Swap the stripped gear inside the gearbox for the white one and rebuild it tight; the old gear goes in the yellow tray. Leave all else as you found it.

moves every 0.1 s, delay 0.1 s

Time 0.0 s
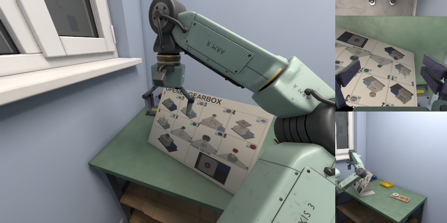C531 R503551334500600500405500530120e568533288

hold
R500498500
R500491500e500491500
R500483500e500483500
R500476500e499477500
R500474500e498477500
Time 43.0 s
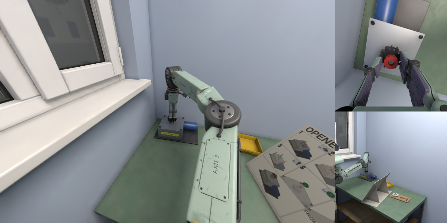C531 R510597404500600500505500400038e542552321

R500499500500538500500
R500500500500516500500
hold
hold
hold
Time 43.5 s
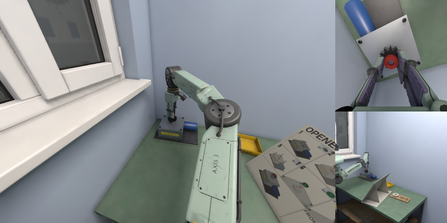C531 R510597404500600500440500420029e542550321

hold
hold
R500500500500477500500
R500500500500454500500
R500500500500443500500
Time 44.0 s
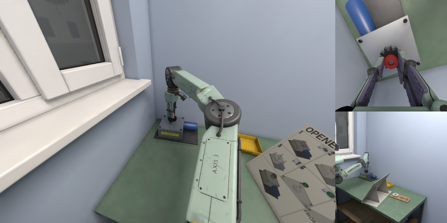C531 R510597404500600500449500414028e542551321

R500500500500443500500
R500500500500443500500
R500500500500443500500
R500500500500443500500
R500500500500443500500
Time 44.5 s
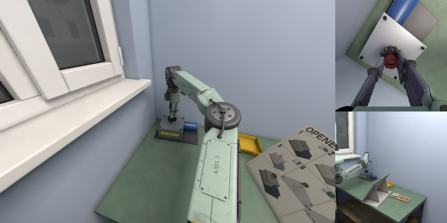C531 R510597404500600500548500412028e543553322

R500500500500443500500
R500500499500442500500
R500500499500443500500
R500500499500441500500
R500500499500443500500
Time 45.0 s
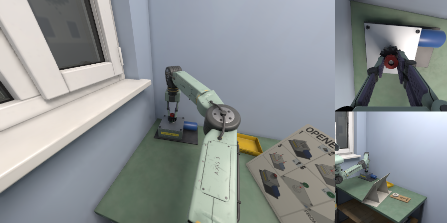C531 R510597404500600500600500496028e543556322

R500500499500443500500
R500501499500442500500
R500501499500441500500
R500501499500444500500
R500501499500443500500
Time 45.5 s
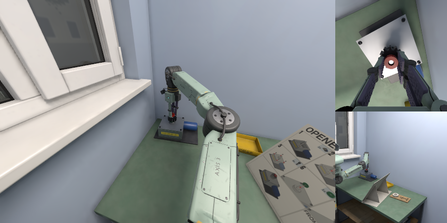C531 R510596404500600500554500584028e543558323

R501501500500443500500
R501501500500443500500
R501501500500443500500
R501501500500442500500
R501501500500442500500
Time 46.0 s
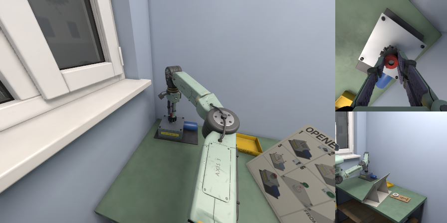C531 R510596404500600500456500590028e544559323

R500501500500443500500
R500501500500442500500
R500500500500447500500
R500499500500465500500
R500497500500487499500
